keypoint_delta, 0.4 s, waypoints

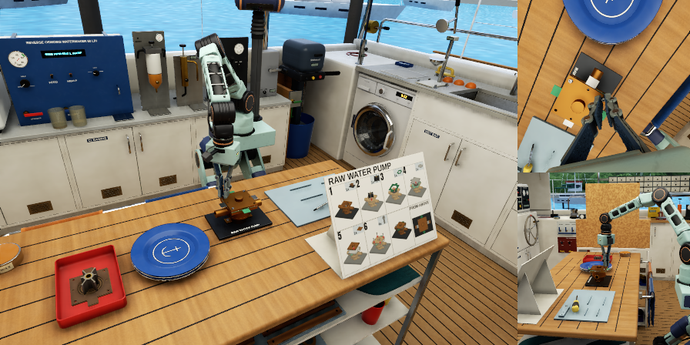R -90 632 953, 0 100 -1, -96 1 28, 8. Base. Camera 745, 2 50 87, 100 -5 0

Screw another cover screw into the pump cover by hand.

R500505501480501488520501511 B500500500
